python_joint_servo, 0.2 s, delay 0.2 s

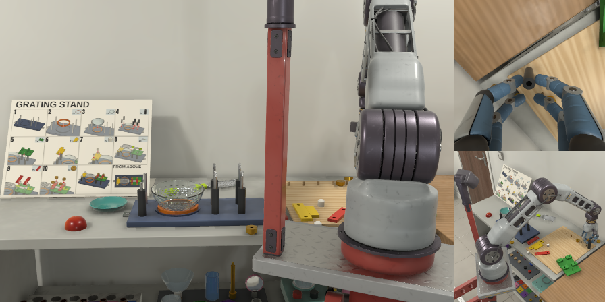R joints -10 47 83 0 50 -165, 913 115 907, 0 0 -100, -100 8 0, 18, tips 19 -17 146, 18 17 146, -18 15 146, -18 -15 146. Torso joints 428. Base. Camera -582 -46 1281, 90 38 -22, 39 -92 0
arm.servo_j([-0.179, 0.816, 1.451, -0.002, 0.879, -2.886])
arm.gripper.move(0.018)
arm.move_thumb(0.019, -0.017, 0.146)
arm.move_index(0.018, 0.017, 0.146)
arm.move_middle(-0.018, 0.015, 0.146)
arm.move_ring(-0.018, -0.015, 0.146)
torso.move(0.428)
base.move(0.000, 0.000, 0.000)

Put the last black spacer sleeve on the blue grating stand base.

arm.servo_j([-0.182, 0.806, 1.454, -0.001, 0.887, -2.883])
arm.gripper.move(0.000)
arm.move_thumb(0.019, 0.010, 0.132)
arm.move_index(0.018, -0.019, 0.125)
arm.move_middle(-0.018, -0.018, 0.127)
arm.move_ring(-0.018, 0.019, 0.127)
